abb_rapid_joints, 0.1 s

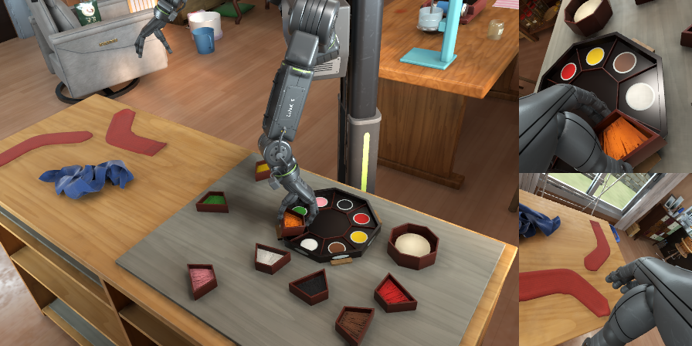R joints 123 26 -112 99 -98 67 -105, 565 -60 1135, 0 0 -100, 100 0 0, 81, tips 13 -10 103, 18 89 104, 3 90 105, -11 90 102, -24 88 86. L joints -14 129 -52 111 117 -39 167, 209 576 908, 32 5 -95, 95 -10 31, 55, tips 13 -3 105, 20 -70 105, 5 -71 106, -8 -34 55, -18 -33 50. Torso joints 740. Base. Camera 312 1418 1681, -3 -80 -59, -99 10 -9
T_ROB_R: MoveAbsJ [123.0,26.4,-112.2,98.7,-97.7,66.9,-105.4], vmax, fine, tool0;
T_ROB_R: g_MoveTo 80.6;
T_ROB_R: Set_thumb [12.5,-10.3,103.3];
T_ROB_R: Set_index [17.7,89.0,104.3];
T_ROB_R: Set_middle [3.3,89.6,105.3];
T_ROB_R: Set_ring [-10.5,89.9,102.2];
T_ROB_R: Set_little [-23.7,87.8,85.8];
T_ROB_L: MoveAbsJ [-14.5,128.6,-52.4,110.8,117.1,-39.4,167.1], vmax, fine, tool0;
T_ROB_L: g_MoveTo 54.8;
T_ROB_L: Set_thumb [12.9,-3.0,104.8];
T_ROB_L: Set_index [20.4,-70.1,105.2];
T_ROB_L: Set_middle [5.3,-70.6,105.6];
T_ROB_L: Set_ring [-8.0,-34.1,55.4];
T_ROB_L: Set_little [-17.5,-33.0,50.3];
Set_torso [740.3];
Set_base [0.0,0.0,0.0];

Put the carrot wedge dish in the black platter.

T_ROB_L: g_MoveTo 51.3;
T_ROB_L: Set_thumb [13.0,-7.9,104.8];
T_ROB_L: Set_index [19.3,-67.8,105.2];
T_ROB_L: Set_middle [5.3,-68.0,105.5];
T_ROB_L: Set_ring [-8.0,-34.1,54.8];
T_ROB_L: Set_little [-17.4,-33.1,50.4];
